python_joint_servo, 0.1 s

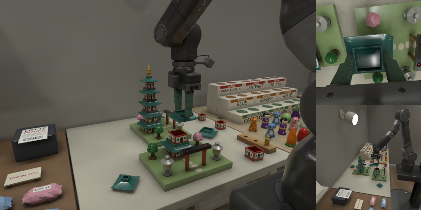R joints -18 27 107 -1 45 109, 439 52 147, 1 -1 -100, -100 2 -1, 46. Torso joints 474. Base. Camera -72 392 333, 86 -43 -26, -45 -89 -2
arm.servo_j([-0.311, 0.478, 1.872, -0.010, 0.786, 1.906])
arm.gripper.move(0.046)
torso.move(0.474)
base.move(0.000, 0.000, 0.000)

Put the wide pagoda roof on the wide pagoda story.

arm.servo_j([-0.390, 0.492, 1.917, -0.002, 0.727, 1.969])
arm.gripper.move(0.040)
